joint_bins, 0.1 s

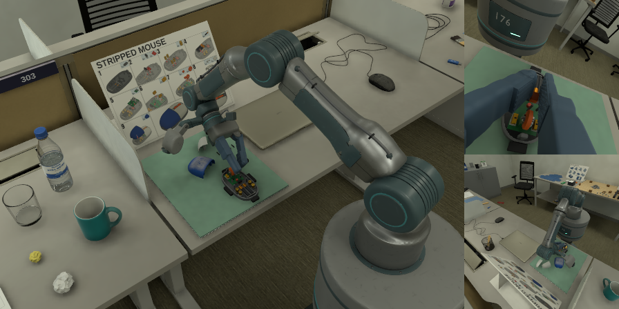R joints -9 59 78 13 105 -1, 459 123 72, -89 7 -46, -1 99 17, 8. Torso joints 84. Base. Camera -282 645 981, 60 -41 -69, -58 -81 -3

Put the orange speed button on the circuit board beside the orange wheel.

129 128 128 129 128 127 23 128 128 128 128
